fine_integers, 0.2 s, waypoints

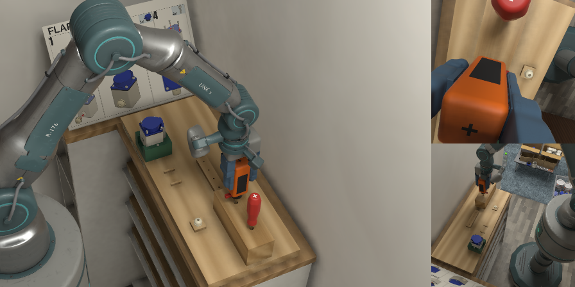R 532 -101 193, 0 0 -100, -99 14 0, 41. Base. Camera -154 -936 1503, 41 54 -74, 82 -57 4
53157,-10101,19298,-20533,23738,-58,4137,0,0,0

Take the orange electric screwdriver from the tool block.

53157,-10101,25298,-20551,23755,-37,3158,64,-21,-8
